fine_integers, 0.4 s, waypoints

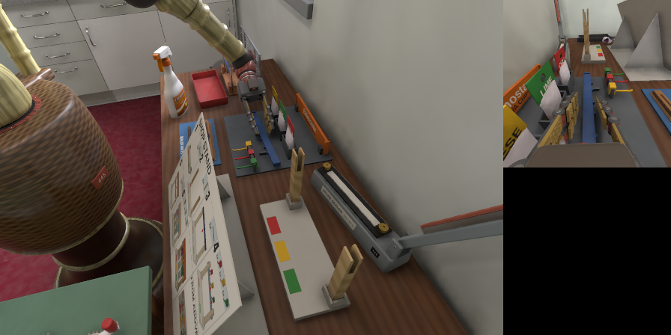R 586 321 693, 36 -81 -46, -91 -41 0, 38. Base. Camera 694 -404 1253, -15 69 -71, 99 16 -5
58555,32059,69292,19241,-12479,11637,3808,0,0,0

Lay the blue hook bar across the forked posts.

58464,32038,68372,19282,-12478,11646,3809,0,4,0
